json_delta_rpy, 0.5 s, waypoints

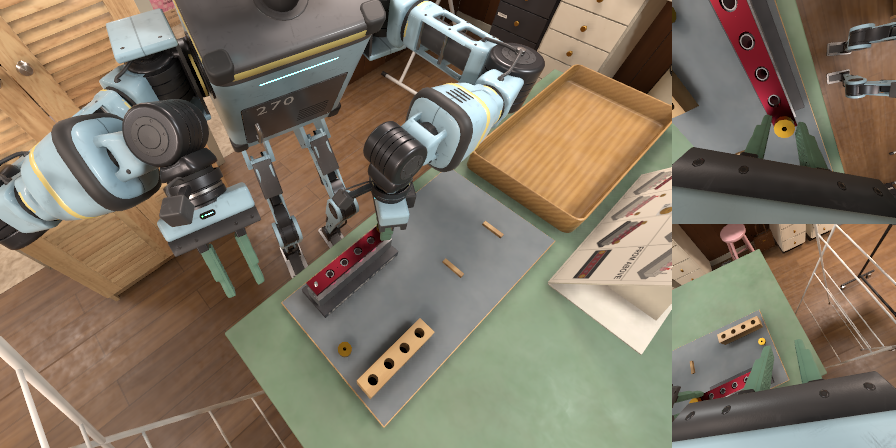R 534 -250 267, 64 -1 -77, 0 -100 1, 31. L 477 22 114, -1 0 -100, -93 37 1, 34. Base. Camera 761 -201 702, -48 20 -85, 46 89 -5

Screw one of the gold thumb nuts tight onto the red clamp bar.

{"right": {"position": {"x": -0.3, "y": -0.2, "z": 0.3}}, "left": {"position": {"x": 0.0, "y": -0.8, "z": 0.0}, "rotation": {"roll": -0.1, "pitch": -0.3, "yaw": 63.8}}}
